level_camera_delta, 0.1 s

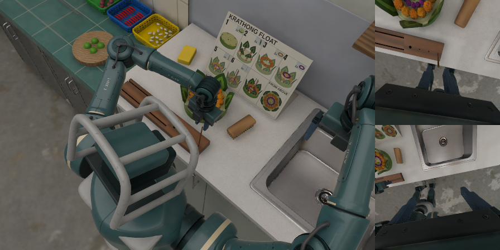R 327 653 321, 0 100 0, 75 0 -66, 110. L 49 990 592, -6 100 -1, 73 4 -68, 28. Base. Camera 2109, 0 86 51, 100 0 0

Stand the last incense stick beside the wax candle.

R500500500 L500518499500500501500 B500500500
